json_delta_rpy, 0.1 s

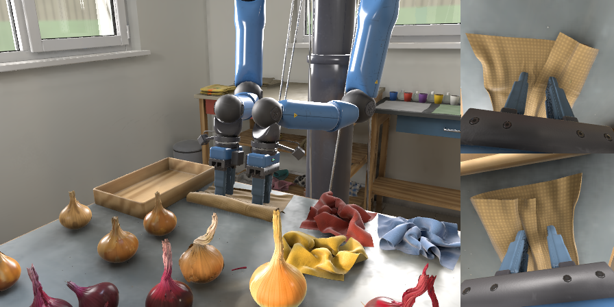R 480 -39 18, 19 3 -98, -97 -12 -19, 32. L 471 74 17, 17 2 -99, 98 12 17, 30. Base. Camera 1262 589 452, -75 -58 -31, -60 80 -3

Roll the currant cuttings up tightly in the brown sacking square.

{"right": {"position": {"x": 0.6, "y": 0.1, "z": -0.8}, "rotation": {"roll": 0.0, "pitch": 0.2, "yaw": 0.0}, "grip": 0.28}, "left": {"position": {"x": 0.1, "y": -0.1, "z": -0.7}, "rotation": {"roll": 0.0, "pitch": 0.2, "yaw": 0.0}, "grip": 0.29}}
